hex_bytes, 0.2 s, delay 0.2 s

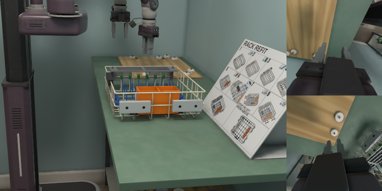R 35 331 1701, 0 100 0, 65 0 -76, 20. L -109 285 1863, 0 100 0, -97 0 -23, 52. Base. Camera 459, 1 31 95, 100 -4 0

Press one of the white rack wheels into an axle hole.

8017FE9007F18047FFC9B8007FC801800800800724800800800
